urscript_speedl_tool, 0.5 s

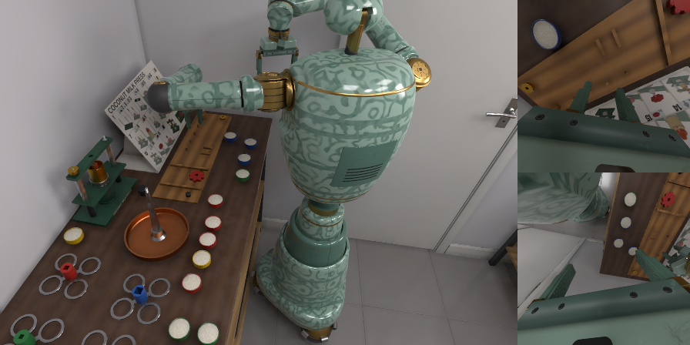R 82 518 1093, 1 100 0, -96 2 -27, 110. L -232 778 1157, 0 100 0, -77 0 -64, 44. Base. Camera 892, 3 67 74, 100 -4 0

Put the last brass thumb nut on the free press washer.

speedl(in_tool([0.000, 0.000, 0.000, 0.00, 0.00, 0.00]), a=5) # right
rq_move(0) # right
speedl(in_tool([-0.095, -0.213, 0.055, 0.00, 0.00, -0.19]), a=5) # left
rq_move(153) # left
set_base([0.000, 0.000, 0.000])
